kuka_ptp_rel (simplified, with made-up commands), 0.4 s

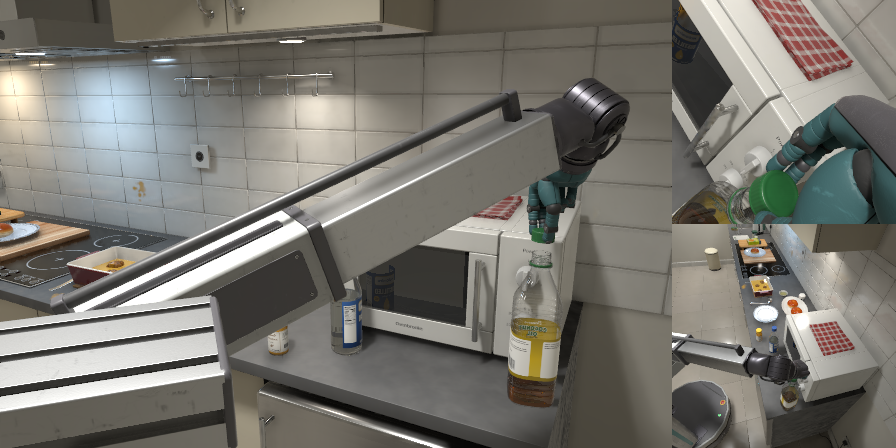R joints 83 109 305 32 -91 -58, 245 -761 312, -1 1 -100, 94 -34 -1, 28, tips 15 23 122, 24 65 123, 7 67 123, -8 29 64, -17 31 56. Torso joints 672. Camera -474 -201 565, 93 -26 -27, -28 -96 -2

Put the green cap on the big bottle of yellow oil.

PTP_REL {A1 -0.19, A2 -1.81, A3 -5.1, A4 -0.52, A5 1.09, A6 -0.65}
GRIP(13.2)
SET_thumb({thumb_x 0.5, thumb_y 0.9, thumb_z -0.1})
